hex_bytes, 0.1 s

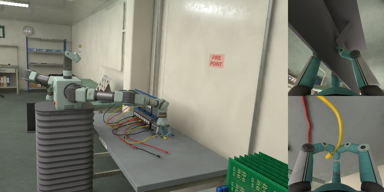R 172 596 1645, 8 99 -9, 81 -1 59, 5, tips 0 -12 132, 9 7 131, -6 6 133. L -913 600 2350, -12 97 22, 43 25 -87, 0, tips 0 7 147, 5 -6 146, -4 -6 145. Base. Camera 650, 1 18 98, 100 -6 0

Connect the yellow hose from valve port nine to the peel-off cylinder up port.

7FC7FF802800800800FFF8008008008008008008008008007FF8037FC800800800986800800800800800800800800800800800800
